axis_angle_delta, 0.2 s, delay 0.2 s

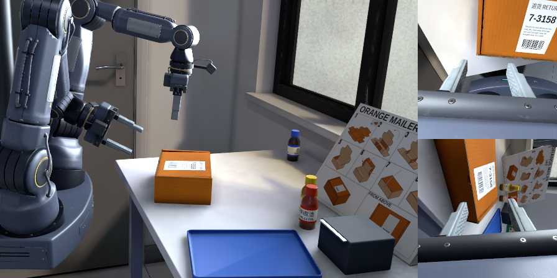R 291 45 945, 91 -5 -42, 42 -2 91, 60. L 407 153 1001, -9 1 -100, -5 -100 0, 60. Base. Camera 389 -1244 1328, 8 96 -28, 100 -7 5

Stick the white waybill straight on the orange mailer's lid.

done
